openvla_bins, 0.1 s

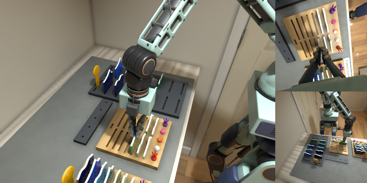R -6 137 740, -4 76 65, 94 24 -23, 5. Base. Camera 688, 4 -76 -65

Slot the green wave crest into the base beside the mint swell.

128 129 129 128 128 128 0 128 128 128
